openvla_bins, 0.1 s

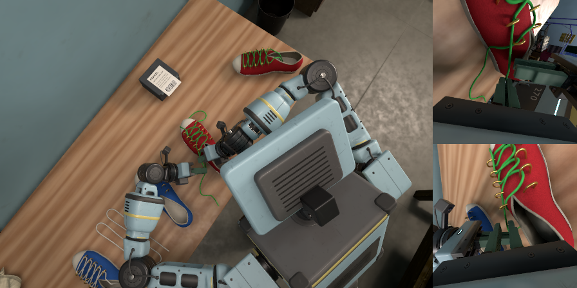R -48 56 1086, -57 32 76, 76 -16 63, 16. L -50 100 1095, 79 2 61, 59 -25 -77, 3. Base. Camera 1175, 1 -19 -98

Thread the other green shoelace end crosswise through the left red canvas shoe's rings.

127 129 131 128 128 131 33 128 128 128 128 128 128 0 128 128 128
